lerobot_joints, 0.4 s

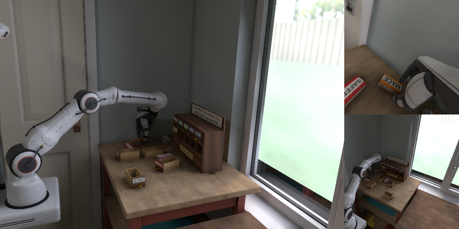R joints -16 46 54 9 96 -118, 671 321 41, -5 -1 -100, -16 99 0, 25, tips 22 34 177, 22 99 179, 9 62 105, -14 57 94, -31 55 85. Torso joints 374. Base. Camera 192 -1229 600, 39 89 -25, 92 -39 3
{"j1.pos": -16.2, "j2.pos": 45.8, "j3.pos": 53.9, "j4.pos": 8.7, "j5.pos": 96.1, "j6.pos": -117.5, "grip.pos": 18, "thumb_x.pos": 21.5, "thumb_y.pos": 34.3, "thumb_z.pos": 176.6, "index_x.pos": 21.6, "index_y.pos": 98.5, "index_z.pos": 178.5, "middle_x.pos": 8.5, "middle_y.pos": 61.7, "middle_z.pos": 104.9, "ring_x.pos": -14.0, "ring_y.pos": 57.3, "ring_z.pos": 93.6, "little_x.pos": -30.6, "little_y.pos": 55.3, "little_z.pos": 84.7, "t1.pos": 374.5, "forward.pos": 0.0, "left.pos": 0.0, "turn_left.pos": 0.0}

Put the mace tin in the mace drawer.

{"j1.pos": -16.2, "j2.pos": 45.7, "j3.pos": 54.2, "j4.pos": 8.8, "j5.pos": 95.8, "j6.pos": -117.5, "grip.pos": 12, "thumb_x.pos": 21.5, "thumb_y.pos": 39.3, "thumb_z.pos": 176.7, "index_x.pos": 21.6, "index_y.pos": 91.5, "index_z.pos": 178.5, "middle_x.pos": 8.3, "middle_y.pos": 61.8, "middle_z.pos": 105.3, "ring_x.pos": -13.9, "ring_y.pos": 57.5, "ring_z.pos": 92.9, "little_x.pos": -30.3, "little_y.pos": 55.3, "little_z.pos": 84.7, "t1.pos": 374.5, "forward.pos": 0.0, "left.pos": 0.0, "turn_left.pos": 0.0}
